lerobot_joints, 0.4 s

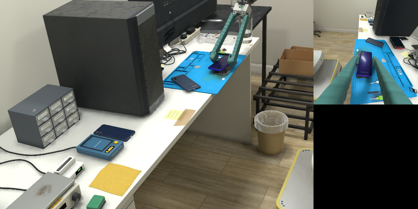R joints 37 23 106 42 83 -137, 704 -142 48, 11 75 -65, 99 -15 0, 73. Torso joints 97. Camera -45 1710 922, 47 -74 -48, -87 -48 -11
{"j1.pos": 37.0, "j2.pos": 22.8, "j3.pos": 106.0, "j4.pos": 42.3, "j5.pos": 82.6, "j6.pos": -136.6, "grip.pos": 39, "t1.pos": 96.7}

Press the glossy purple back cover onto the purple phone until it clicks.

{"j1.pos": 35.5, "j2.pos": 25.1, "j3.pos": 102.0, "j4.pos": 37.7, "j5.pos": 87.9, "j6.pos": -140.0, "grip.pos": 34, "t1.pos": 96.7}
